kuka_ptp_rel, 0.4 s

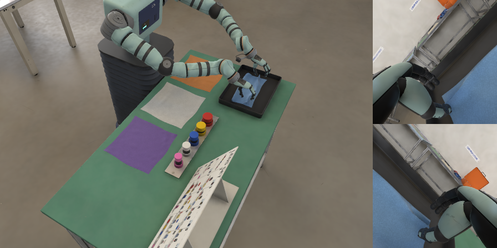R joints 68 12 -50 49 27 -60 74, 703 -28 45, 26 1 -96, 96 1 26, 40, tips 13 13 105, 17 65 105, 3 66 105. L joints 65 36 -61 65 39 -54 75, 703 176 45, 25 1 -97, -97 -2 -25, 40, tips 13 -13 104, 18 -66 105, 4 -65 105. Torso joints 255. Base. Camera 982 -1135 1103, -33 56 -76, 87 50 0

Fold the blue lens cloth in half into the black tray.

R: PTP_REL {A1 -0.20, A2 3.80, A3 2.25, A4 11.21, A5 7.24, A6 -11.90, A7 1.18}
R: GRIP(43.2)
R: SET_thumb({thumb_x -0.1, thumb_y -1.8, thumb_z 0.0})
R: SET_index({index_x 0.1, index_y 2.4, index_z 0.1})
R: SET_middle({middle_x 0.0, middle_y 1.0, middle_z 0.0})
L: PTP_REL {A1 0.63, A2 4.62, A3 2.18, A4 9.71, A5 6.08, A6 -8.81, A7 1.77}
L: GRIP(43.1)
L: SET_thumb({thumb_x -0.1, thumb_y 1.4, thumb_z 0.0})
L: SET_middle({middle_x 0.0, middle_y -2.1, middle_z 0.0})
SET_torso({t1 -0.9})
